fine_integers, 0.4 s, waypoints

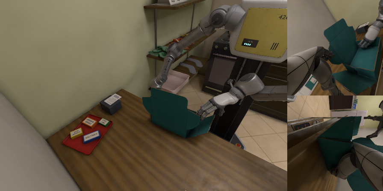R 550 -371 894, 81 1 -58, -2 100 -1, 15, tips 16 35 134, 24 66 135, 7 66 135, -11 64 131. L 482 -65 1041, 22 -14 -97, -81 52 -26, 104, tips 8 19 128, 25 -121 130, 6 -121 131, -11 -122 127. Base. Camera 1059 24 1599, -56 -54 -63, -65 75 -7
55038,-37068,89351,-277,21927,47,1484,1599,3467,13359,2415,6574,13494,694,6567,13451,-1094,6422,13134,48191,-6508,104142,-14322,26325,-3475,10370,781,1862,12812,2477,-12071,13008,642,-12057,13055,-1144,-12155,12685,0,0,0

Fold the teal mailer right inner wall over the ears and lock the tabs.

54990,-36989,90108,-357,21784,162,1481,1628,3498,13353,2407,6569,13494,693,6577,13449,-1094,6524,13135,48168,-6537,104114,-14319,26324,-3474,10370,774,1938,12755,2472,-12092,13020,642,-12077,13100,-1136,-12145,12655,-12,1,-1
